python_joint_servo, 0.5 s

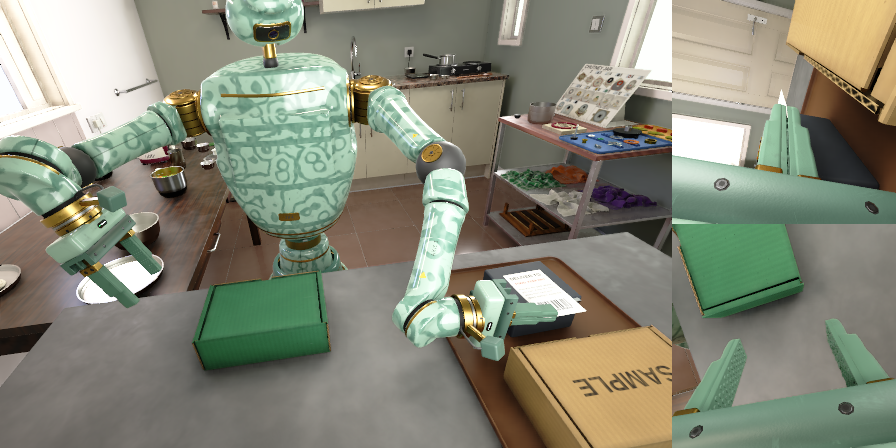R joints 87 33 -63 79 130 -113 -13, 577 -155 184, -1 38 -93, 100 7 1, 70. L joints 87 26 -124 52 94 -141 97, 567 495 82, -8 99 -8, 1 -8 -100, 0. Torso joints 287. Base. Camera 986 195 509, -86 -7 -50, -4 100 -7
right.servo_j([1.523, 0.585, -1.106, 1.371, 2.268, -1.979, -0.229])
right.gripper.move(0.070)
left.servo_j([1.521, 0.453, -2.170, 0.910, 1.634, -2.456, 1.698])
left.gripper.move(0.000)
torso.move(0.287)
base.move(0.000, 0.000, 0.000)

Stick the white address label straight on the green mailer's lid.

right.servo_j([1.523, 0.584, -1.106, 1.370, 2.268, -1.979, -0.229])
left.servo_j([1.696, 0.541, -2.168, 1.197, 1.737, -2.652, 1.805])
